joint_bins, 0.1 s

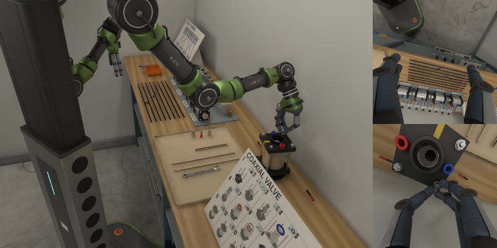R joints 27 31 68 -37 -86 -109, 575 -547 1054, 0 2 -100, 17 98 2, 4, tips 0 -9 145, 12 18 150, -12 6 146. L joints 7 -6 131 -34 -99 -135, 415 319 1136, 0 0 -100, 42 91 0, 126, tips 0 75 145, 12 -74 147, -12 -74 147. Torso joints 829. Base. Camera -518 -900 1780, 65 52 -55, 63 -78 1

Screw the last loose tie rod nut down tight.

130 124 131 145 142 98 1 128 128 128 128 127 127 128 128 128 128 128 128 128 128 128 255 128 128 128 128 128 128 128 128 128 128 128 128 128
